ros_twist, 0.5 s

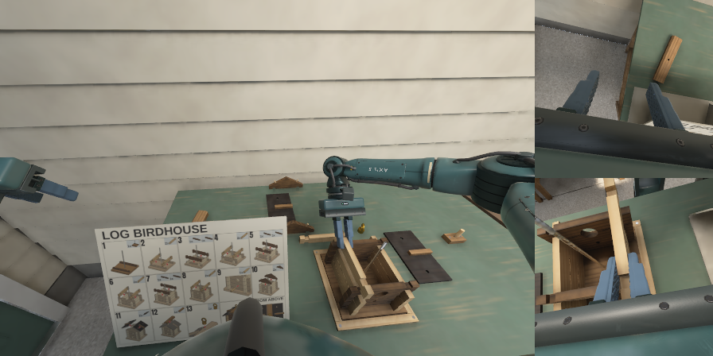R 367 -241 153, -71 0 -71, 0 100 1, 13. L 428 423 328, 47 -1 -88, -2 -100 0, 63. Base. Head -5 38. Camera 115 -8 591, 78 -7 -62, -9 -100 0

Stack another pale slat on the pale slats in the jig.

right_twist: {linear: {x: 0.001, y: -0.005, z: -0.008}, angular: {x: 0.00, y: 0.00, z: 0.00}}
right_gripper: {position: 0.000}
left_twist: {linear: {x: 0.000, y: 0.000, z: 0.000}, angular: {x: 0.00, y: 0.00, z: 0.00}}
left_gripper: {position: 0.063}
cmd_vel: {linear: {x: 0.000, y: 0.000}, angular: {z: 0.000}}
head: {pan: 0.00, tilt: 0.00}
